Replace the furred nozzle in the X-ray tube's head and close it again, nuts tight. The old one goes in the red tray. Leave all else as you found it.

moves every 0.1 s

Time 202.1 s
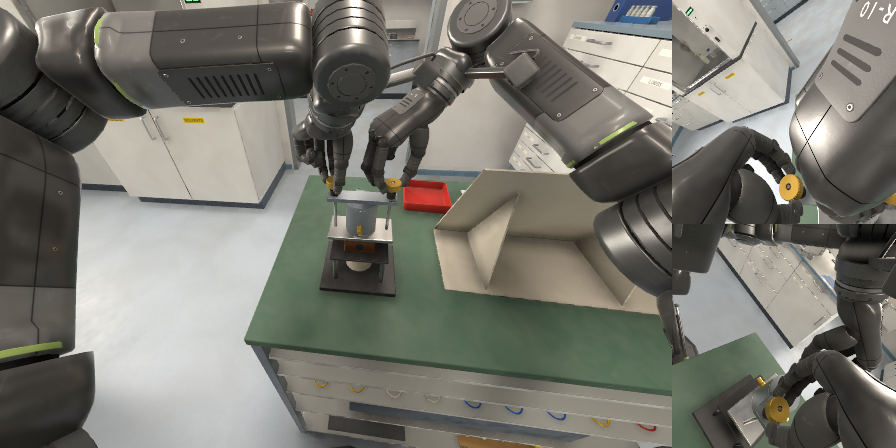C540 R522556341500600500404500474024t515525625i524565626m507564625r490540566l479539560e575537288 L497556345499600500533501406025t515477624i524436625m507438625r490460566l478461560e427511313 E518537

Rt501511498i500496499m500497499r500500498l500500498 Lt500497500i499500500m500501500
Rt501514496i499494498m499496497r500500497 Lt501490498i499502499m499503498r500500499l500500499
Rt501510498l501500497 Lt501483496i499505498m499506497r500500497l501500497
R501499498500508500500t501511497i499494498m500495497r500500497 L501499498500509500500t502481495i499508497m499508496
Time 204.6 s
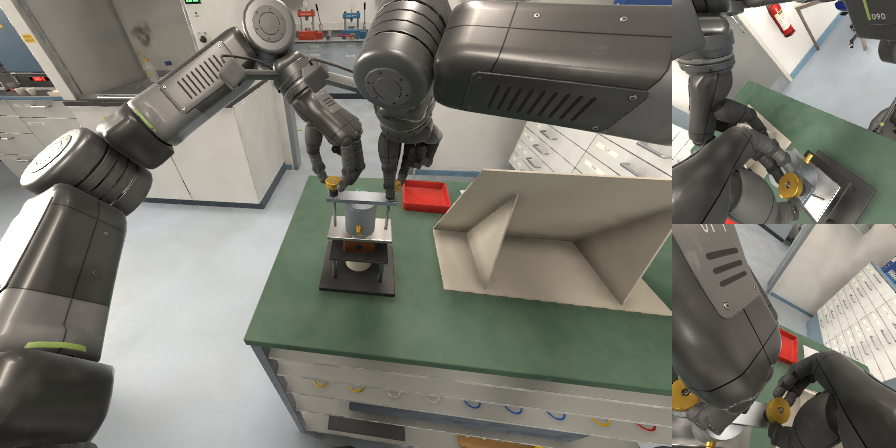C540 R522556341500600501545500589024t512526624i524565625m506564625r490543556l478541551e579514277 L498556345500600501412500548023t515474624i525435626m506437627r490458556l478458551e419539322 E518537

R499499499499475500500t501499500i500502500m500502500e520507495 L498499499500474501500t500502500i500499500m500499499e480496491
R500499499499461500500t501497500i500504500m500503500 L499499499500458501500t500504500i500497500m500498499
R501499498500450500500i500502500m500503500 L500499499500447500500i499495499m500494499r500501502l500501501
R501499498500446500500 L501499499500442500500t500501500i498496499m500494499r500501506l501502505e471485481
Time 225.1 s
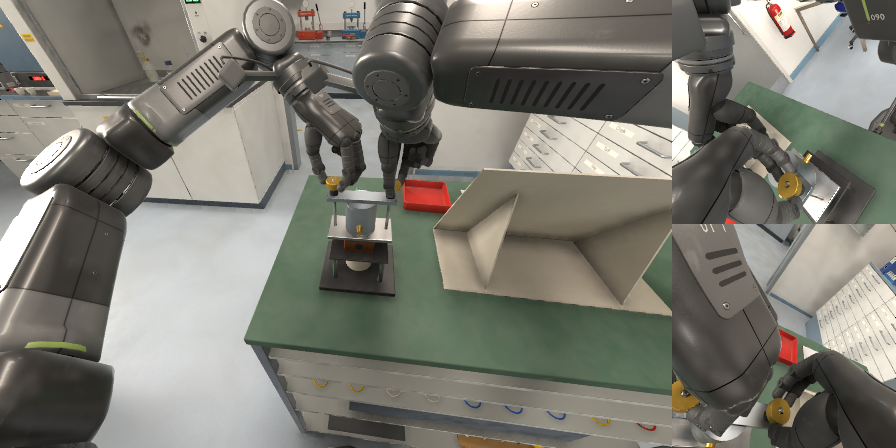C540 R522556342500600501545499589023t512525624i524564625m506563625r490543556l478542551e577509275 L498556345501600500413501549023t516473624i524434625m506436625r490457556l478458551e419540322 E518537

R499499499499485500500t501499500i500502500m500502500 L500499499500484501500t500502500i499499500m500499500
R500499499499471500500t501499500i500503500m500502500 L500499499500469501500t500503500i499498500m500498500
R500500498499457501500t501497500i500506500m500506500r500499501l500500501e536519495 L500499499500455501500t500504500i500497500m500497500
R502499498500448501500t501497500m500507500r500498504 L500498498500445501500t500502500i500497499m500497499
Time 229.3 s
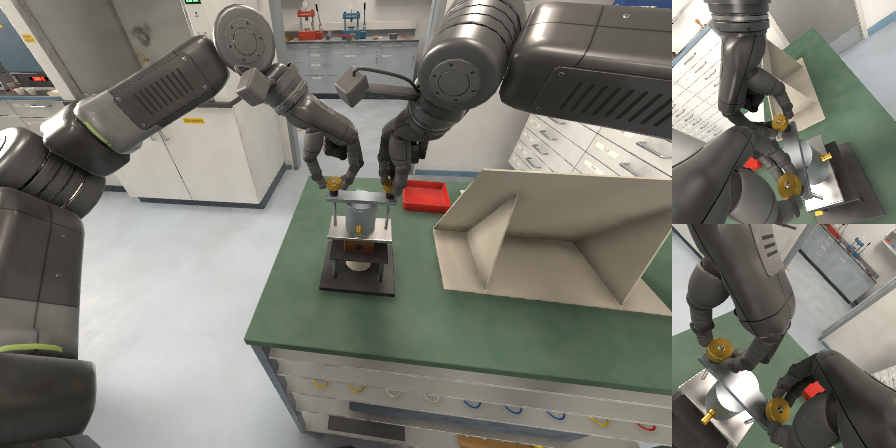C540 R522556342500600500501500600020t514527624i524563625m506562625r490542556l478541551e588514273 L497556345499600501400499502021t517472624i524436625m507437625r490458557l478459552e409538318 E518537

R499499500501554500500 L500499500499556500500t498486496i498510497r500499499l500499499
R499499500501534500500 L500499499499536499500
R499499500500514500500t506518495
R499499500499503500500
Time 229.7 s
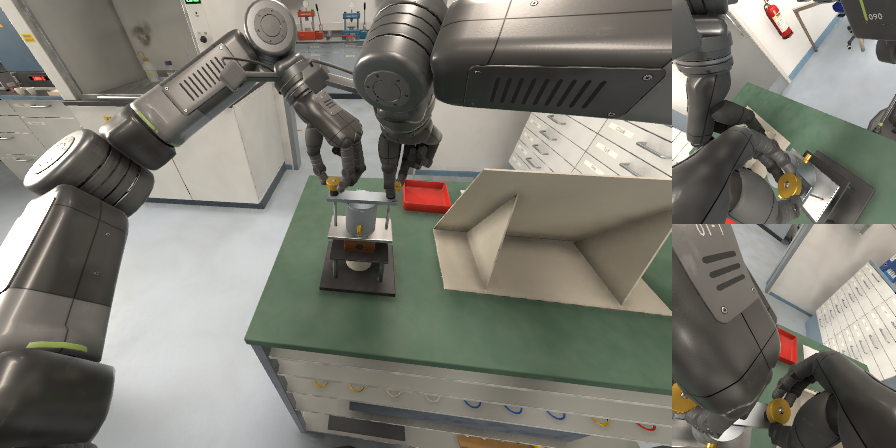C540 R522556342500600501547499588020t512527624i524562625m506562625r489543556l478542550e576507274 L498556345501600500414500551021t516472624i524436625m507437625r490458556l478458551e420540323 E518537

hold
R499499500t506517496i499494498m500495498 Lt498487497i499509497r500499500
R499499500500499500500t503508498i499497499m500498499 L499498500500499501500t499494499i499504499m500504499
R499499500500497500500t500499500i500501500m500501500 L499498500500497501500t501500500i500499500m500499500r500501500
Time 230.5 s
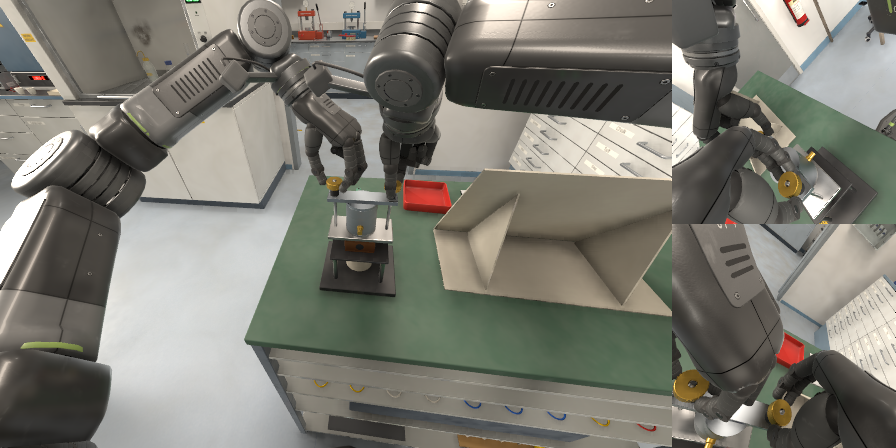C540 R522557342500600500532500595026t513523624i524565625m506565625r489543556l478542550e581509273 L498556345500600500406500535026t516474624i524433626m507434626r490458556l478458551e416539321 E518537

R501499498500450500500t501497500i500506500m500506500r500498504l501498504e539523495 L500498498500446501500t500502499m500497499
R501499498500447501500t502498500l500499503 L501498497500444500500i500499499m500498499
R501499498500447501500t502501500r500498507l501498505 L501498497501443500500t500499500i500499499
R501499499500447501500t501502500r500499504l500499503 L501499498501443499500t500500501i500499500m500498501r500502503l500501501e491478488
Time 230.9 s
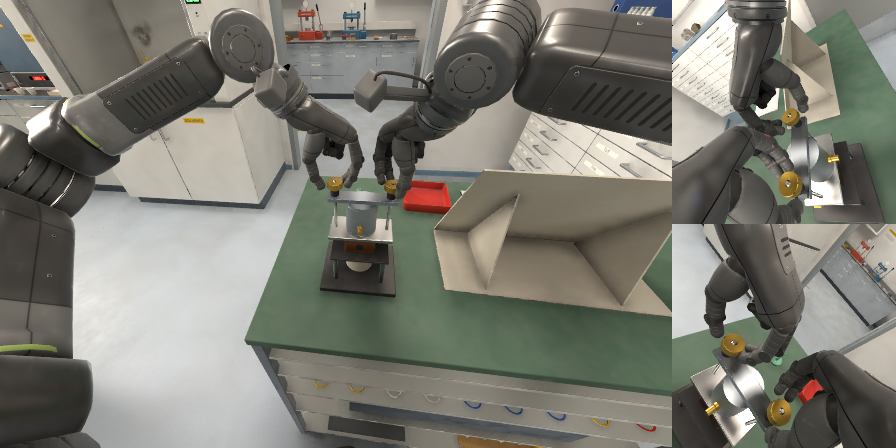C540 R522557342501600500465501594034t514521624i524570625m506570625r490541560l478540554e594520273 L497557345499600500407499463031t516476623i524430625m507431625r490458556l478458551e406535315 E518537

R501499499500447500500r500500504 L501499499500443499500t499500501r500501506l501502505
R501499499500447500500r500500502l500500502 L501499499500443499500m500499500r500501505l500502504
R501499499501460501500r500500502 L502498499500457500500l501502505
R501499499501479501500r500500502l501500502 L501498499501478500500r500500502l500501504
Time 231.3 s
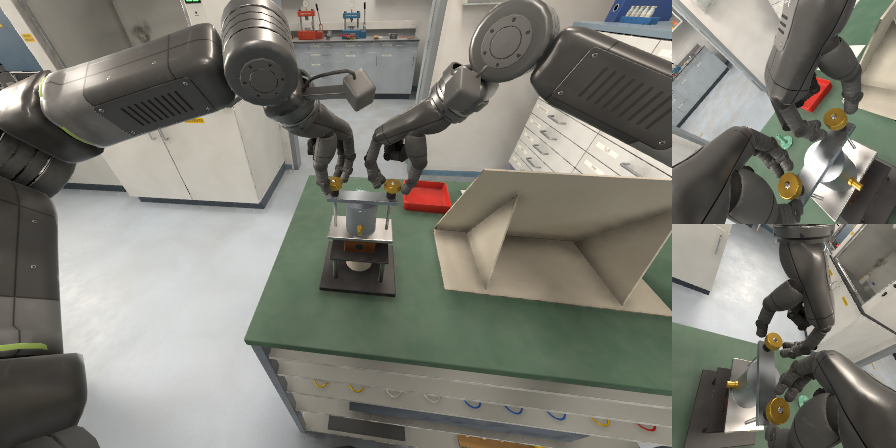C540 R522556342501600500418501558033t515523624i524570625m506570625r490541564l478539557e595532278 L497557345500600500448500415032t515476624i524429626m507430625r490460561l478460555e409525313 E518537

Rl501500502 Lr500500502l501500504
Rr500499501 Lr500500502l500500502
L500498498500500500500r500500502
R501499499500500500500 Lr500500502
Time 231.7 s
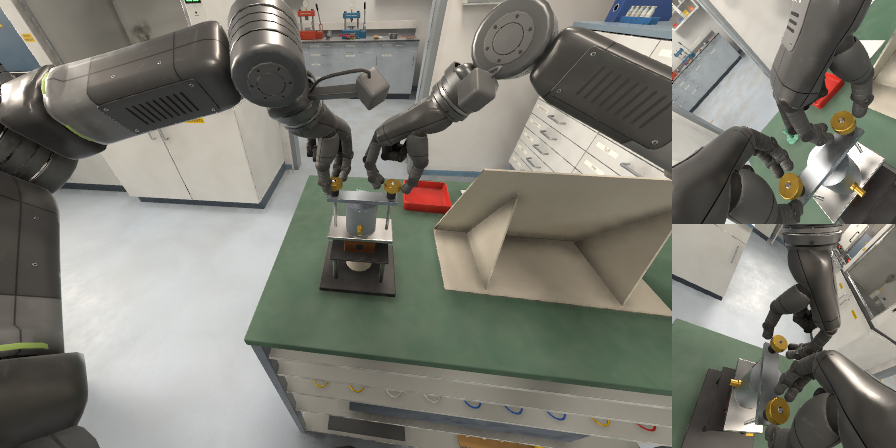C540 R522556341500600500413500549033t515523624i524570625m506570625r490540566l479539559e594533278 L497556345500600501458500409032t515477624i524430626m507430625r490460564l478461559e410525313 E518537

R501499499
Rt500504500i500496500m500497501 Lt500496500i500505500m500503500r500500501
Rt500505500i500495500m500496501 Lt500495500i500506500m500505500
Rt500505500i500495500m500495500 Lt500495500i500506500
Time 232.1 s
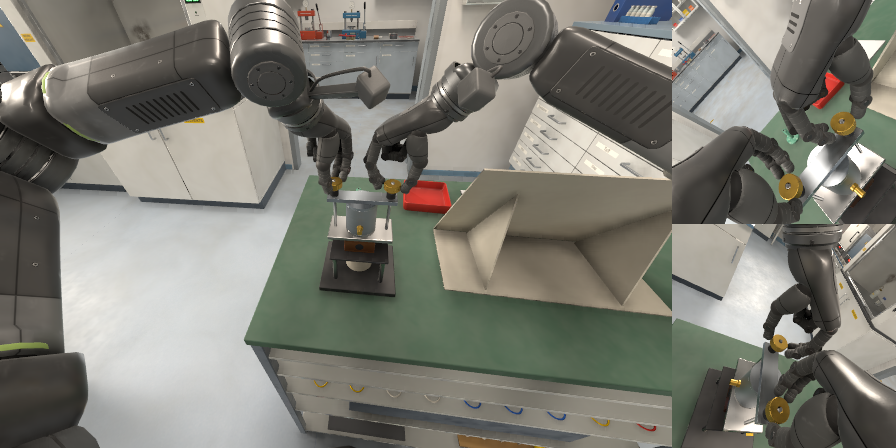C540 R522557342500600500413500548029t515524624i524568625m506569625r490540566l479539559e594533278 L497556345500600500458500409028t515475625i524432626m507431625r490460566l478461559e410525313 E518537

Rt501500500i500495500m500494500 Lt500501500i500506500m500505500
Rt501499500i500495500m500494500 Li500501500m500505501
Ri500499500m500495500 Lm500505500
Rm500494500 Lt500495499i500504499m500500499
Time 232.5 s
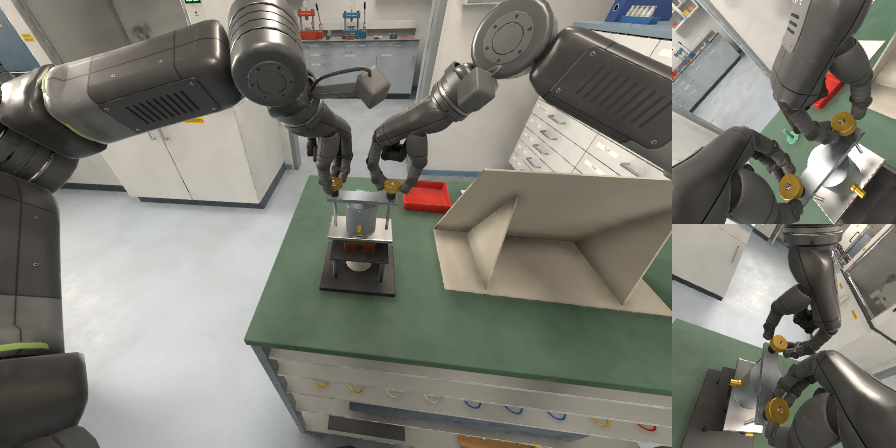C540 R522556342500600500413500548024t515524625i524564626m506562626r490540566l479539559e594533278 L497556345500600500458500409025t515476625i524435626m507437626r490460566l478461559e410525313 E518537

Rt500509498i499496499m500497498 Lt501487497i499508498m499504497r500500499l501500499
Rt501516496i499492498m500495497r500500497l500500498 Lt501482495i499510497m499506496r500500497l501500497
Rl501500497 Lt501484496m499507497
R501499498500505500500t502516496i499492498m499494497r500500497e500493497 L501499498500505500500i498510497m500506498r500500497l501500497
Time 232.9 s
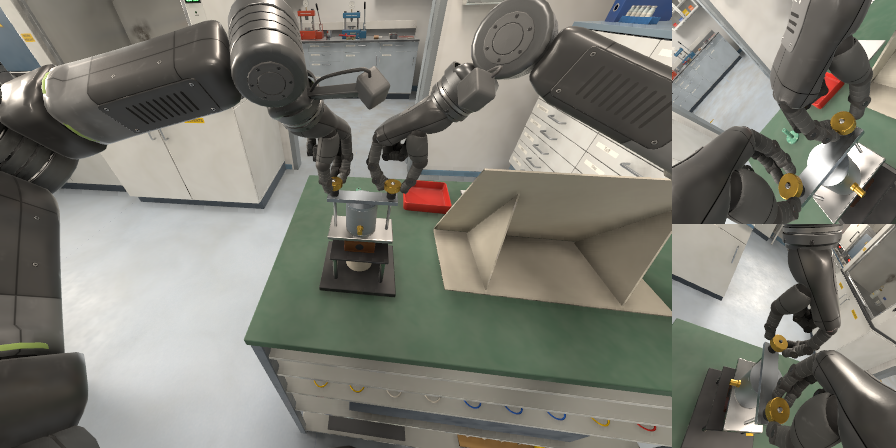C540 R522557341500600500413500549021t515526624i524563625m507561625r490540563l479539557e594533278 L497556345500600500458500409021t514473624i524437626m506438624r490460563l479461557e410525313 E518537

R501499498500519500500m499493497r500500497l501501498 L501499498500522500500r500500497l501499498
R501499498500534500500l501500498 L501499498500539500500t502485496l501499498e484518498
R500499498500542500500r500500497l500500498 L500499498500548500500r500500497l500500498
R500499498500544500500r500501497l500500498 L500499498500550500500t502482495i498511496m500507497l500500498
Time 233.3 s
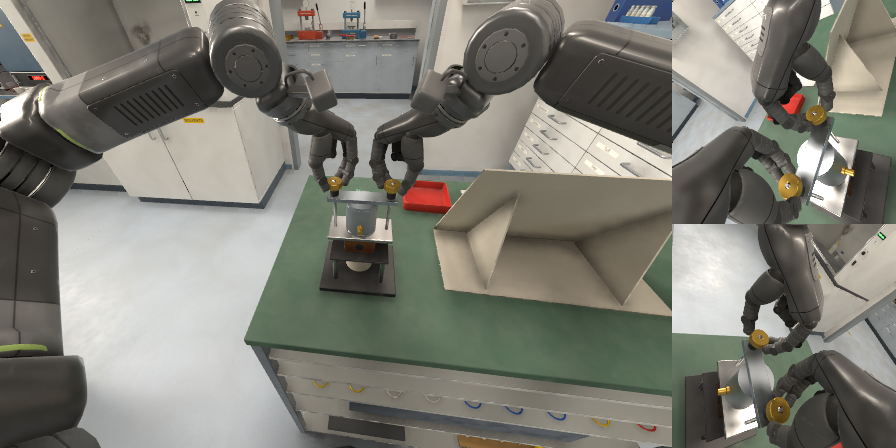C540 R522557341500600500441500581020t514527624i524563626m506561625r490540560l479540554e596526274 L497556345499600500420500440021t515473624i524436626m506437625r491460560l479460554e405530313 E518537

R500499498500544500500t502516496i498492497l500500498 L500499498500551500500t502481495i498513496m500508497r500499497l500500498
R500499498500545500500t503518495i498491497m500492497r500501497l500501498 L500499498500552500500t502480494i498514496m500509497l500499498e511516511
R500499498500545500500t503520494i498490496m500491496r500501498l500501498 L500499498500551500500
R500499499500545500500t504522494i498489497m500490496e468472501 L500499498499551500500i498515495r499499499
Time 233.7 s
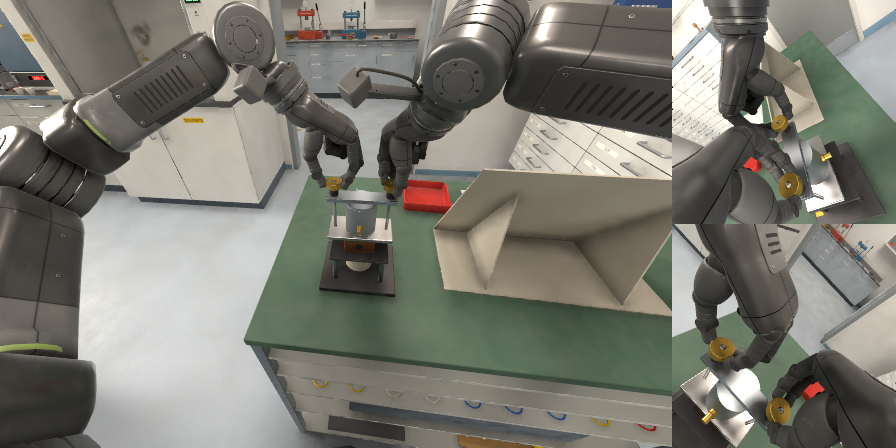C540 R522557341500600500496500600020t514527624i524563625m506561625r490541557l478541552e591515272 L497556345500600501400500503020t516472624i524436626m507438625r491459557l479459552e408536316 E518537

R499499499500544500500r500501499l500501499 L500500498499551500500m499509496r499499499l500499499
R499498499501539500500r500501499 L500500498500546500500
R499499499501525499500r500501499 L500500498500529500500
Lt500480494m500508497r500499499
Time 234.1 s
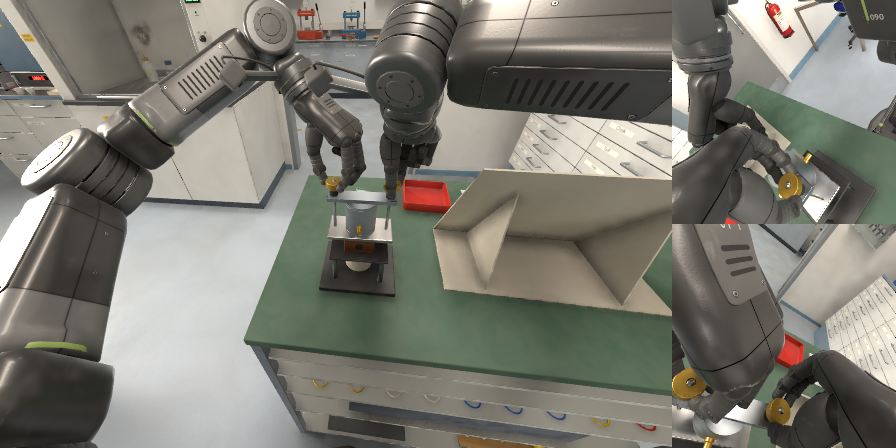C540 R522557341501600501539499592020t513526624i524562626m506561625r490542556l478542551e579508273 L498556344500600500414500551020t517472624i524437626m505438624r490458556l478459551e419540322 E518537

R499499499
hold
Rt505520494i499491497m499491496r500501500 Lt499482494i498512496m500507497
R499499499499499501500t502509498i499496499m500496498 L499499499500498501500t500492498i499506499m500503499
R499499499499497501500t500499500i500501500m501500500r500499500 L499499499500496501500t500501500i500499500m500499500e495496497
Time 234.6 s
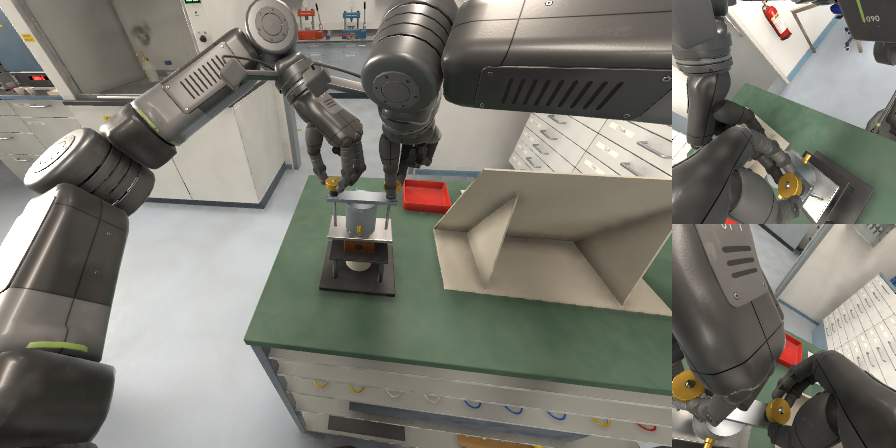C540 R522556341501600500539499592020t513526624i524562626m506562625r490543556l478542551e578508273 L498556344500600500414500551020t516472624i524436626m505438625r490457556l478459551e420540322 E518537

R499499499500492501500t500499500m500501500r500499500 L499499499501491500500
R499499498500487500500t500499500i500502500m500502500 L499499498501486500500t500502500i500499500m500499500
R499499498500475500500t500498500i500502500m500502500e521508496 L500499499501472500500t500502500i500498500m500498500
R500499499500461500500t500496500i500504500m500503500 L500499499500457500500t500504500i500497500m500497500
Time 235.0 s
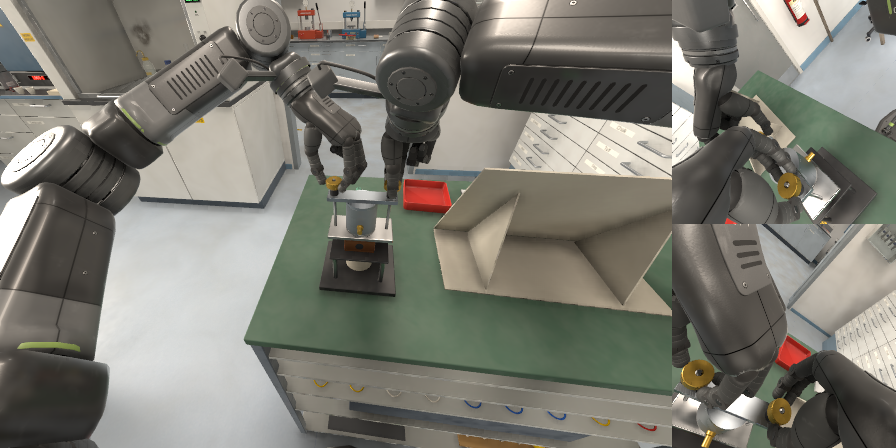C540 R522556341500600500522500597025t513524624i524565626m506565626r490542556l478542551e583509272 L498556344499600500406499534025t516475624i525434626m505435625r490457556l478459551e415538320 E518537

R501499499500451500500t501496500i500506500m500507499r500500503l501498502 L500499499500446500500i499494499m500495500r500501504l500500503
R502499498500448500500t502499500r500499504l501497503 L501499498500443500500t499501500m501495500l500501503
R502499498500448501500t502501500m500504500r500499507l500498505e523533504 L502498498501443500500i499498499m501497500r500502507l501502506e483480485
R502499499500448501500l500499504 L502498499501443499500l500501503
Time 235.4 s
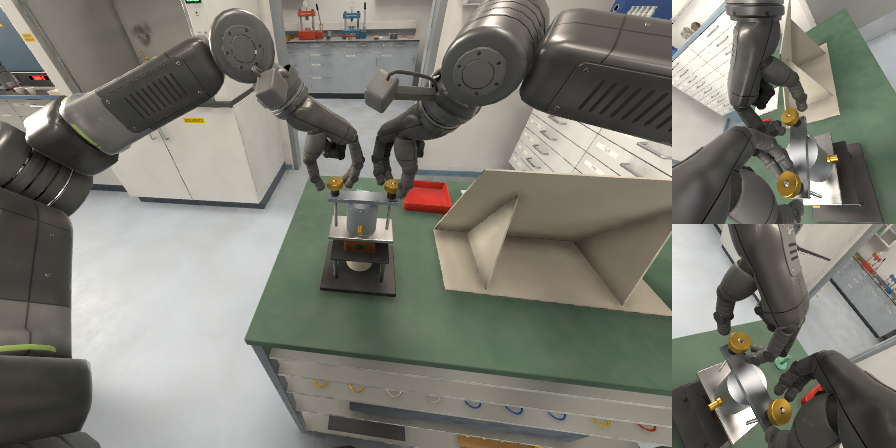C540 R522557341501600499457501590034t514521624i524570626m506571625r491541561l479539554e595521273 L497557345499600500407499463033t515477624i524428625m506429625r490459560l478460554e406534314 E518537

R501498500500447501500t501502500m500499500r500499504 L501498499501442499500i500501500r500500504
R501499499500447500500m500499500r500500502l501500502 L501499498500442499500r500500502l500500502
R500500499501447500500r500500502 L501499499500442500500r500500502e527469502
R501500499501447500500l500500502 L501499499500442500500
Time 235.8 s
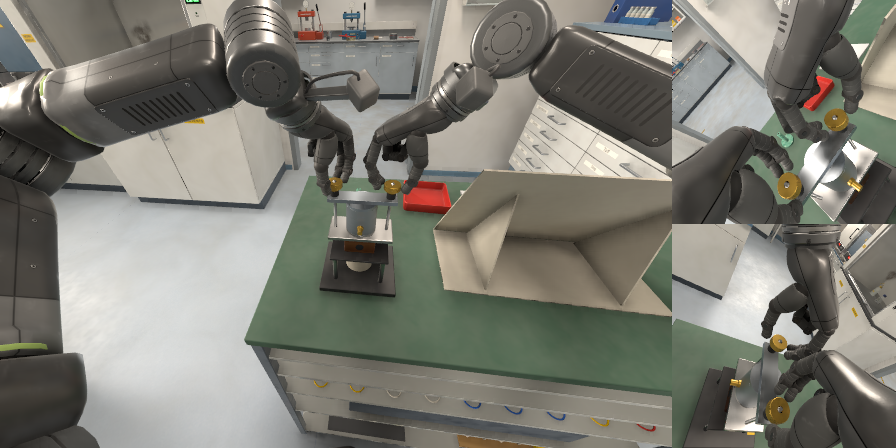C540 R522557341500600499409501542032t515523624i524570626m506570625r491540565l479539558e593533279 L497557345500600500459499409032t515477624i524429625m506429625r490460565l478460558e410524313 E518537

R501499499501447500500 L501498499501442500500r500500501l500500501
R500499498500448500500e451502522 L501498498501443500500l500500501e549472504
R499499498500462500500 L501498498500458501500e538476500
R500499498500480500500 L501499498500478501500
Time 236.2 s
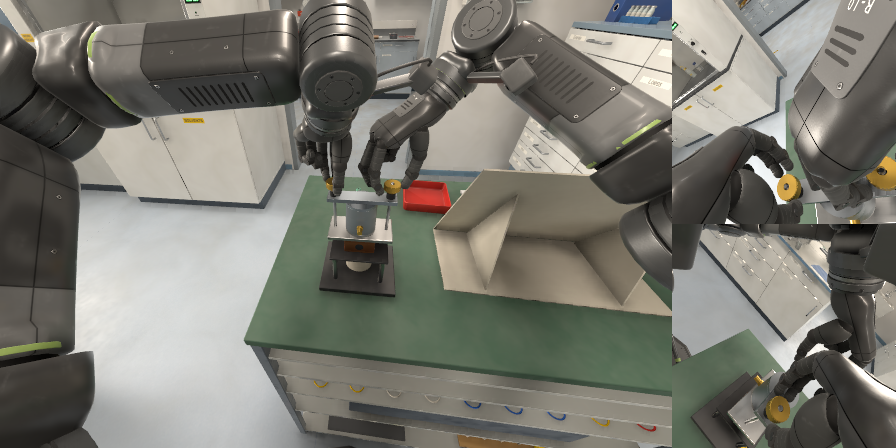C540 R522557341500600500401500483032t515523624i524570626m506570625r491540566l478539559e577536287 L497557345500600501523500403032t515477624i524429625m506429625r490460566l478460559e425513314 E518537

hold
L500499498500499500500l501501501
hold
hold
hold
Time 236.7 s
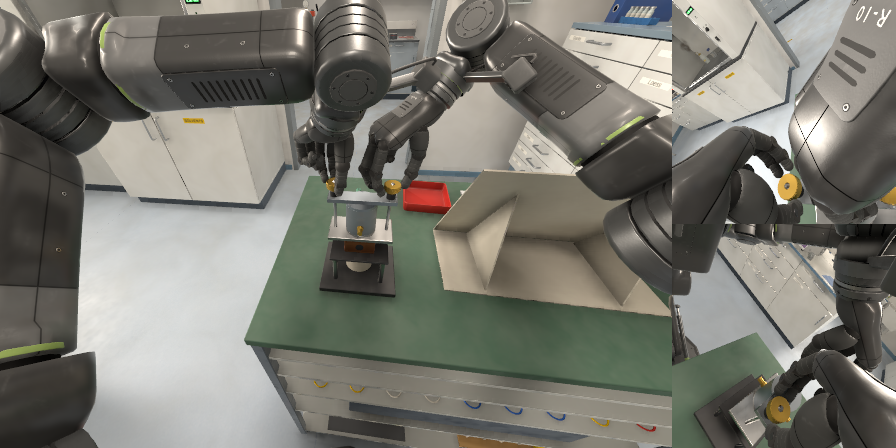C540 R522557341500600500404500474032t515523624i524570626m506570625r491540566l478539559e576535287 L497557345500600500534501406032t515477624i524429625m506429625r490460566l479461560e427512314 E518537

Rt500499500m500501500 Lm500501500
Ri500501500 Lt500495500i500504500m500505500
hold
Li500504500m500505500
Lt500501500i500504500m500505500
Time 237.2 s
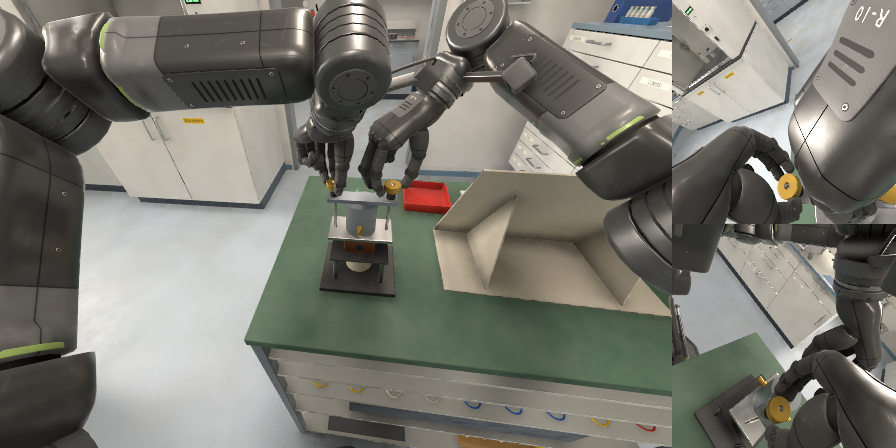C540 R522557341500600500404500474034t515523624i524571626m506571625r491540566l478539559e576535287 L497557345500600500533500406025t515474625i524433625m506434625r490460566l479461560e427512314 E518537

L501499499i500504500m500505500
Li500504500m500500499
Li500505500m500499500
Lt500497500i500501500m500502500
Lt501490498i499503499m500506499r500500499l500499498
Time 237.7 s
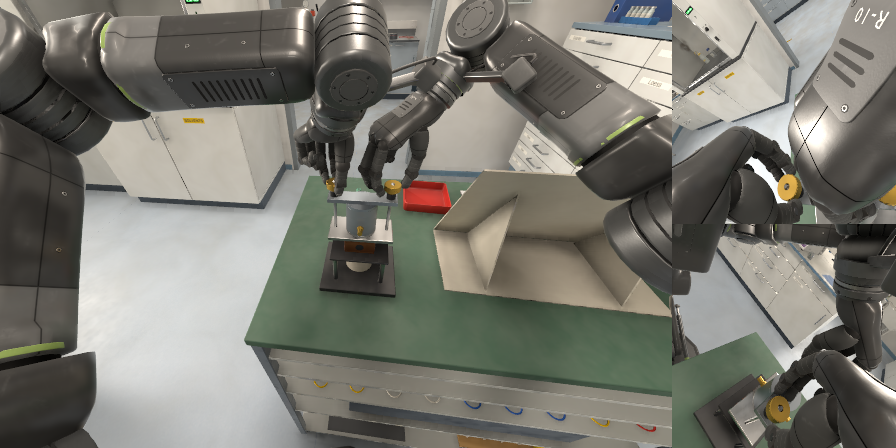C540 R522557341500600500403500474034t515523624i524571626m506571625r491540566l478539559e576535287 L497557345500600500534500406024t515475625i524437626m506436626r490460566l479461560e427512314 E518537

L501499498500501500500t501487497i499505498m500507497r500500497l501500497
R501498499501516500500 L501499498500516500500l501500497
R501498499501538500500 L501499499500538500500t501487497i499507498m499507497r500500497l501500497
R501499498500555500500e551495477 L501499499500555500500t500485496m499508497r500500497e454524495
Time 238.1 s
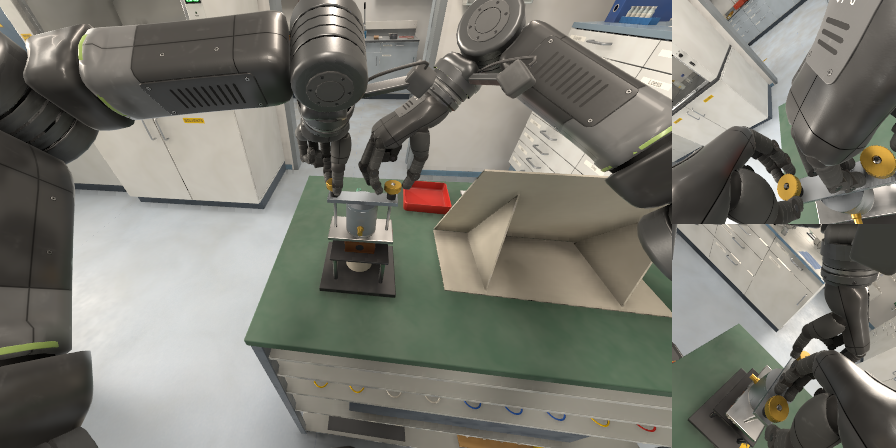C540 R522557342501600500400501504034t515522624i524571626m506571625r491540566l478539559e582536285 L498557344500600500504500400021t517474624i524437625m506437625r490460562l479461556e422515314 E518537

R500499497500561500500 L501499498500561500500i499508497r500500497l500500498
R500498498500560501500e533473472 L499498498500561500500t497484495r500500497l500500498
R499498498501558501500 L499498499500559500500t496486496i499507498l500500498
R500499498501557501500e504457478 L500498499500557499500t496484495i498509497m501508497r500499497l500499498
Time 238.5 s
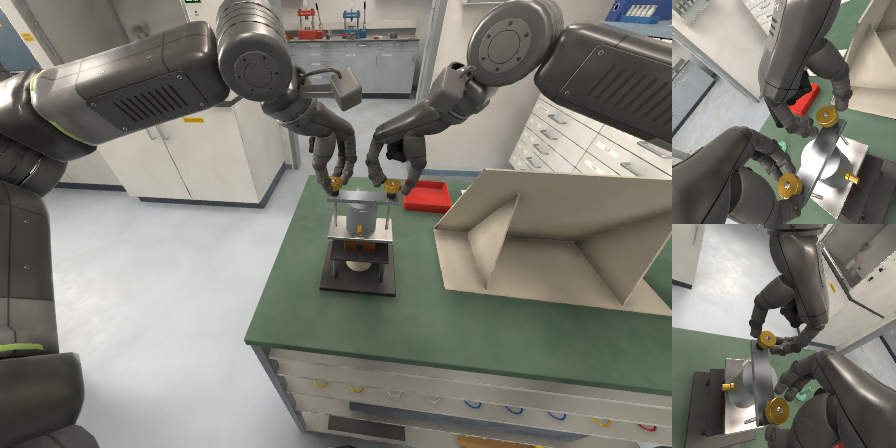C540 R522556341501600500432501573034t515522624i524571626m506571625r491540566l478539559e596527275 L497556344499600500432499427020t518472624i524436625m505438625r490460559l479461553e407525312 E518537

R500499498501556501500 L501499499500556499500t496482495i498511497m501509497l500499498
R501498499500557501500 L501499499500558499500t496481494i498512496e505530513
R501499499500559501500 L501499498500560500500t495481494r499499499l500499499
R501498499500561500500 L501499498500562500500
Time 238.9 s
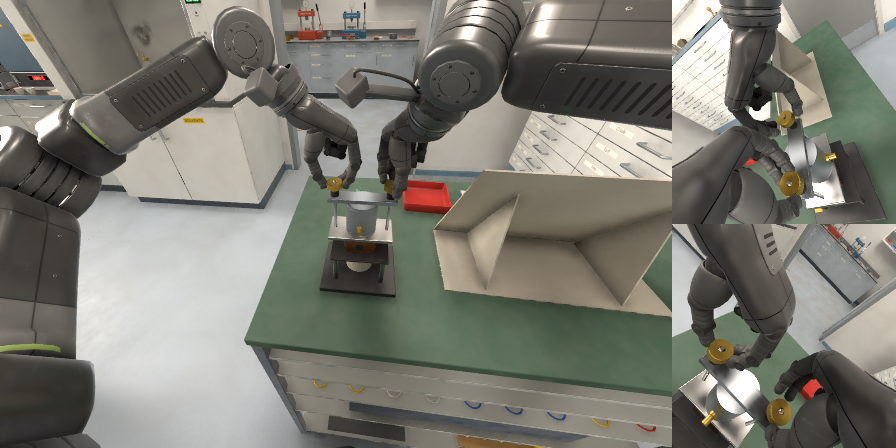C540 R522557341500600499501501600034t515522624i524571626m506571625r491540566l478539559e589511270 L498557345500600500400499493019t516471624i523434626m506441625r490459557l479459552e407536316 E518537

R500498498500562500500e445472505 L501499496500563500500
R500497497501554500500 L500499494500555500500i498517495r500499499l500499499
R499497496501533499500 L499498492500534500500t504485496i498519494
R499498496
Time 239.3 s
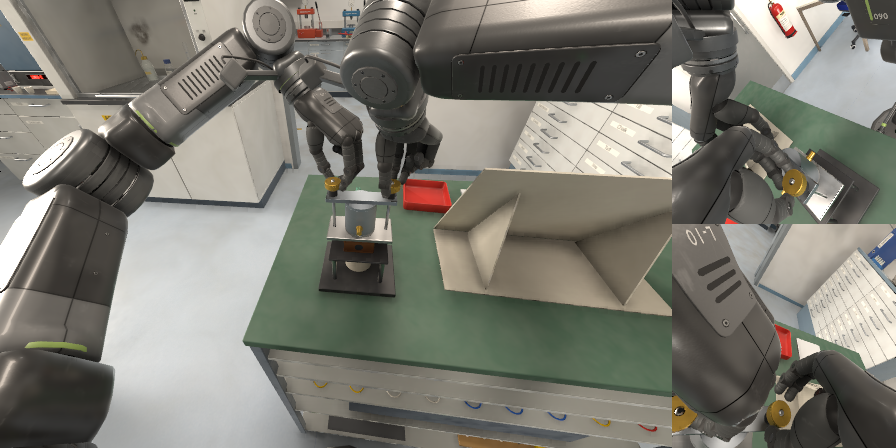C540 R522556341500600500557499582035t515522625i524571626m506571625r491540566l478539559e572503271 L498556345501600500414501550010t509466622i523436626m506446622r490458556l478458551e419540321 E518537

Lt507486496m500501500r500499500
hold
hold
Lt509486496
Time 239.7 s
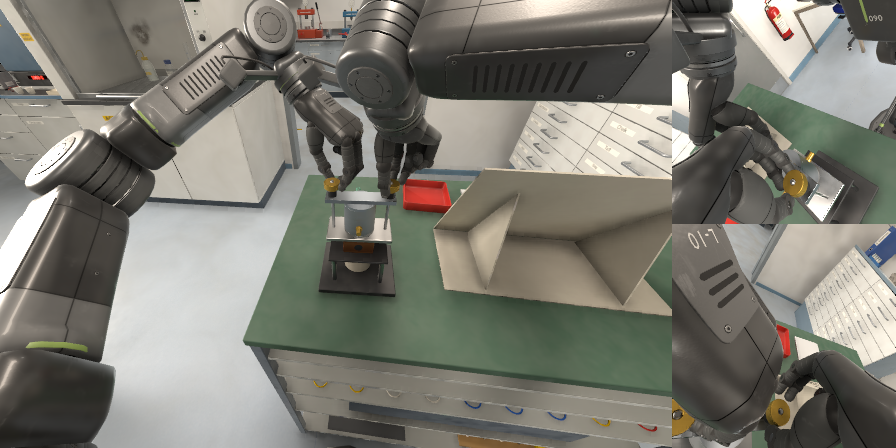C540 R522556341501600500557500582034t515522624i524571626m506571625r491540566l478539559e570503271 L498556344501600500414501551010t509466623i523436626m506447623r490457556l478458551e420540322 E518537

hold
R498499497
hold
hold
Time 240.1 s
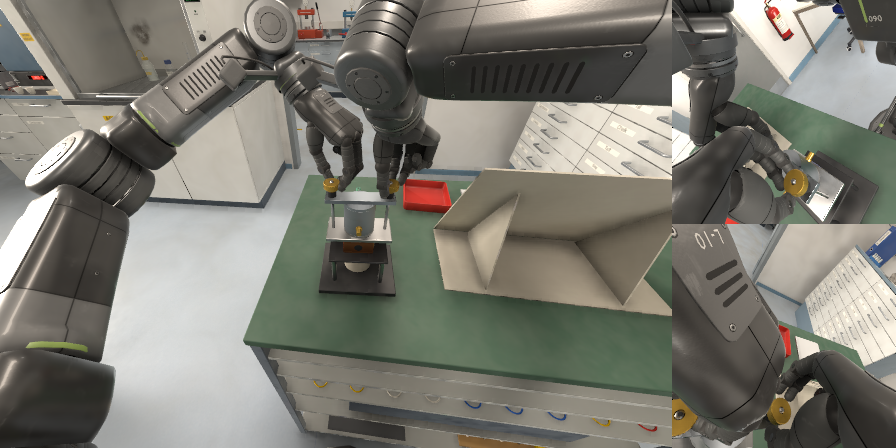C540 R521556341501600500557500582034t515522624i524571626m506571625r491540566l478539559e570503272 L498556344501600500414501551010t511466623i523436626m506447623r490457556l478458551e420540322 E518537

Lt509485495i498518493m500499500
Lt509487496i498517494m500503498
Rt500499500i500501500m500501500 Lt507489497i499514496
Rt500496500i500504500m500504500 Lt503495499i499506499m500501500
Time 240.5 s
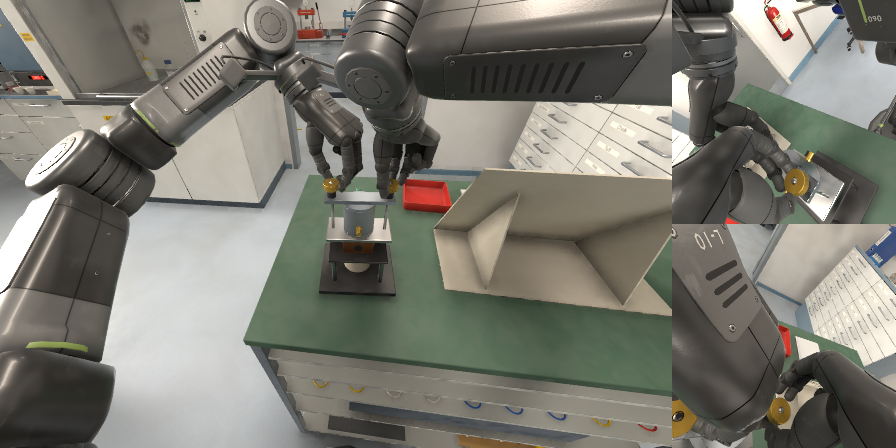C540 R521556341501600500557500582035t515522624i524572626m506572625r491540566l478539559e570503272 L498556344501600500414501551009t512467623i524436626m506449621r490457556l478458551e420540322 E518537

Lt499500500i499500500m500498502
Lt499501500i499499500m500496502
R501498499 Lt500502500i500499500m500496501
Lt501502500i500499499m500496500
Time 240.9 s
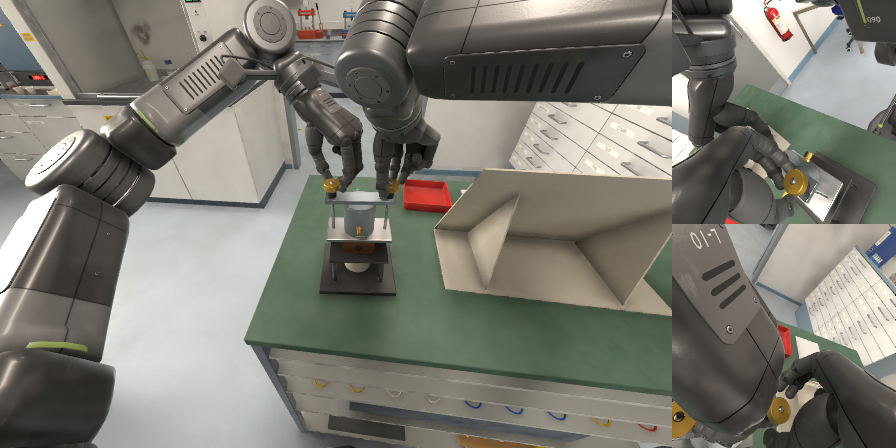C540 R522556341501600500557500582042t515518624i524575626m506575625r491540566l478539559e571503272 L498556344501600500414501552015t510469623i523433626m506445623r490457556l478458551e420540322 E518537

R501499499 Lt501505500i500497499m500494500
Lt503512500i501490499m500482501r500502504l500501501
Lt503512501i501489500m500477502r500501504l501502505
Lt503508501i501494500m500486502r500502507l500502504
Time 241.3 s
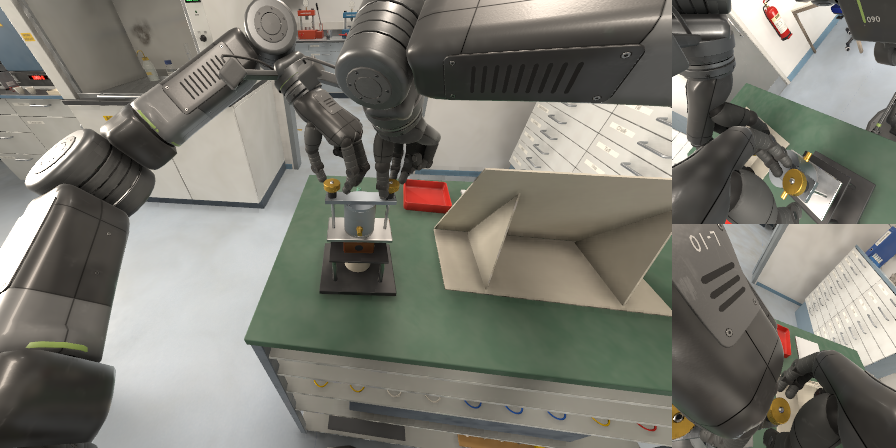C540 R522556341501600500557500582042t515518624i524575626m506575625r491540566l478539559e571503272 L498556344500600500414501551037t513479624i523424625m506428624r490459559l478459552e420540322 E518537

L501499499i500501500m500496501l501501506
Lr500501505
Lt501500500r500500502l501501504
R501494498 Lm500501500r500500502l500500502
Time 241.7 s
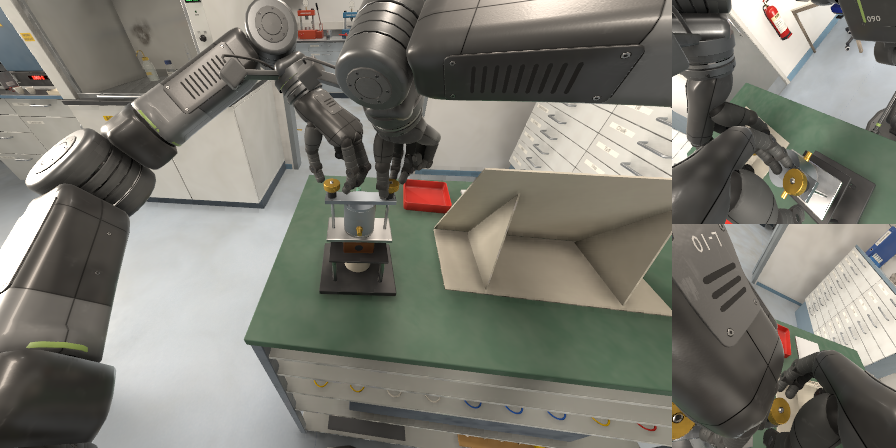C540 R522556341501600500557500582042t515518624i524575626m506575625r491540566l478539559e571503272 L498556344500600500414500551042t515482624i523425625m506424625r490460565l479461559e420540322 E518537

R501488498 Ll500500501
R501477498
R501468499
R500461499e492488492 L500493499
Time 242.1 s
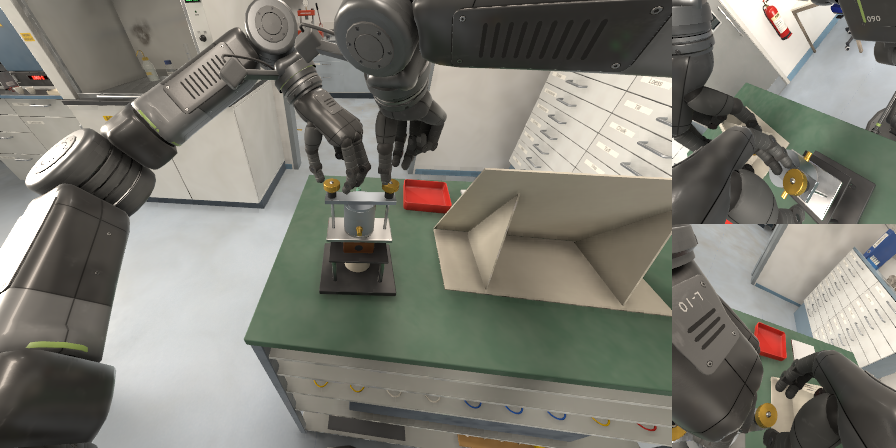C540 R522549341501600500557500582042t515518624i524575626m506575625r491540566l478539559e570501271 L498556344500600500414500551042t515482624i523425625m506425625r490460566l479461559e420540322 E518537

R500458499e490487491 L500485499
R500463498 L497477498
R501475498e494496497 L491473497e500485497
R501487498e496498499 L475471496
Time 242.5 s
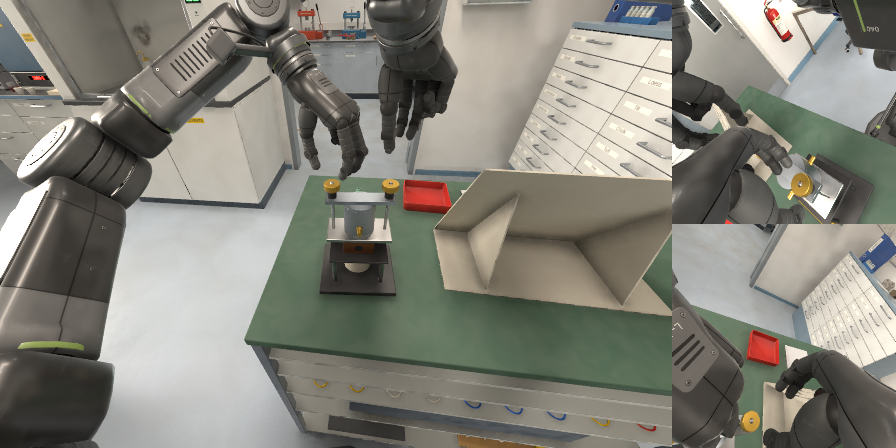C540 R522536341501600500557500582042t515518624i524575626m506575625r491540566l478539559e567497268 L496550344500600500414500551042t515482624i523425625m506425625r490460566l479461559e421536322 E518537

L457469496
L442469495
L435468494
L438469493
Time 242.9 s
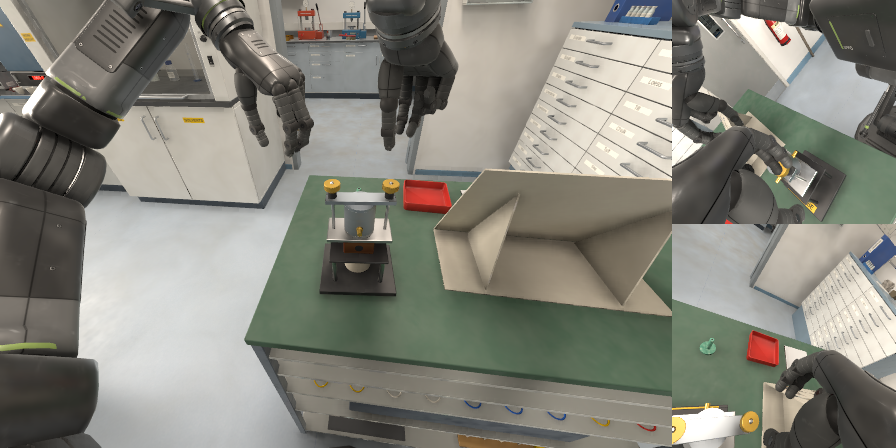C540 R522535341501600500557500582042t515518624i524575626m506575625r491540566l478539559e567497268 L476538343501600500414500551042t515482624i523425625m506425625r490460566l479461559e411533317 E518537

L445471494e479489485
L460477495e484486486
L473484496e487484486
L487490497e493488491
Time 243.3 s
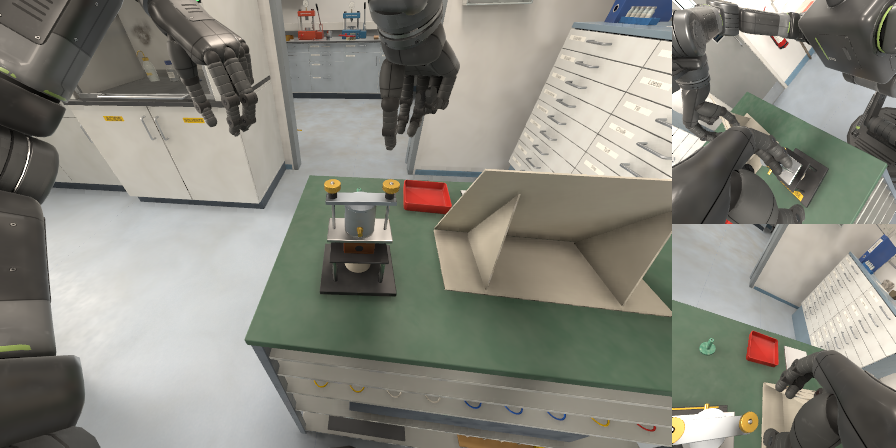C540 R522535341501600500557500582042t515518624i524575626m506575625r491540566l478539559e567497268 L458529342500600500414500551042t515482624i523425625m506425625r490460566l479461559e404529311 E518537

L495496498
R501498499
hold
hold
hold
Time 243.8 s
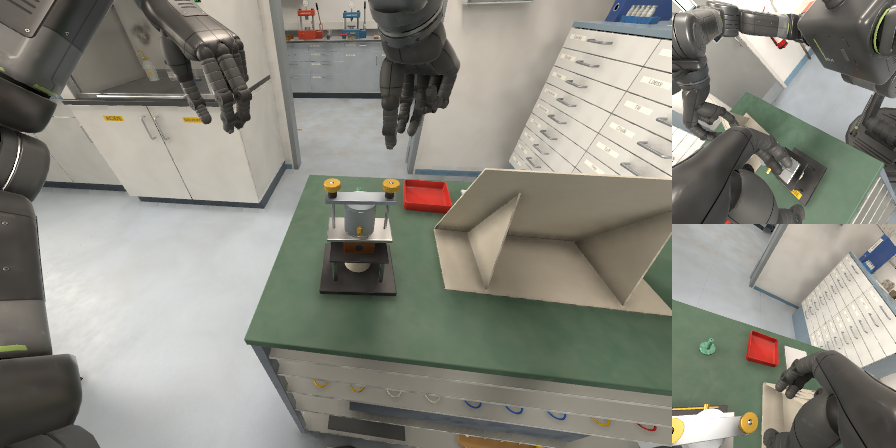C540 R522535341501600500557500582042t515518624i524575626m506575625r491540566l478539559e567497268 L457528342500600500414500551042t515482624i523425625m506425625r490460566l479461559e403527310 E518537

hold
R502499498
L501498498
hold
hold
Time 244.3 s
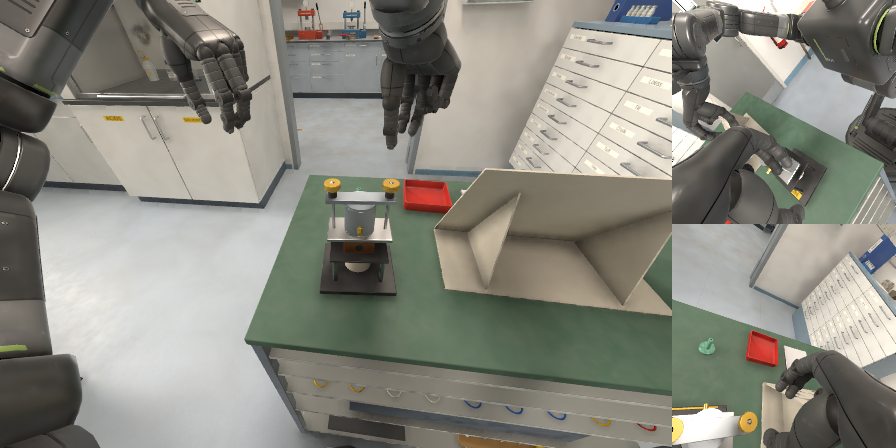C540 R522535341501600500557500582042t515518624i524575626m506575625r491540566l478539559e567497268 L458528342500600500414500551042t515482624i523425625m506425625r490460566l479461559e403527310 E518537

L501499498
hold
R501500499500499501500
R501502499500496501500
R500505498500490500500
R499509498500482500500
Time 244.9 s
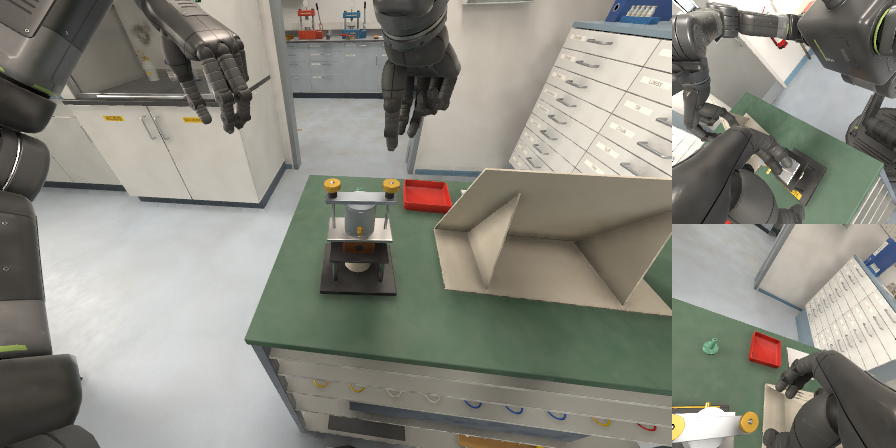C540 R522535341500600500555500584042t515518624i524575626m506575625r491540566l478539559e569498268 L458528342500600500414500551042t515482624i523425625m506425625r490460566l479461559e403527310 E518537

R499512498500474500500
R500513498500467500500e531513501
R500513498500463500500e533517501
R500512498500462501500e533522503
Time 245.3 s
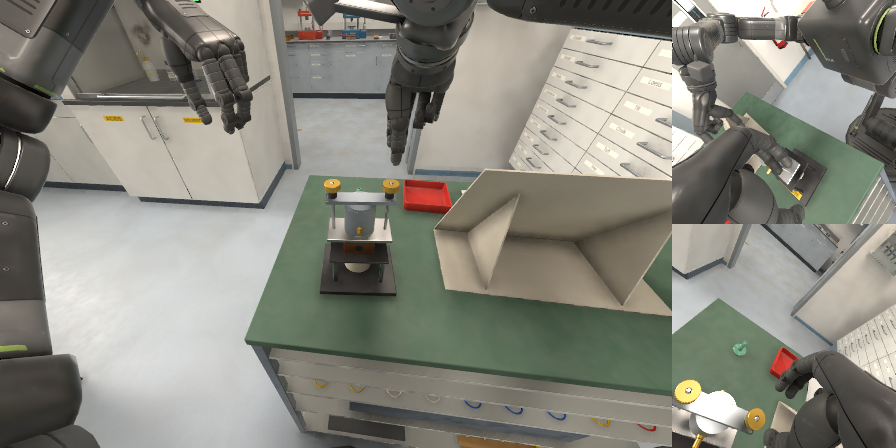C540 R522541341501600500515500599042t515518624i524575626m506575625r491540566l478539559e581503268 L458528342500600500414500551042t515482624i523425625m506425625r490460566l479461559e403527310 E518537

R500513499500463501500e530526505
R500513499500467500500
R501513499501473500500
R501511498501482500500
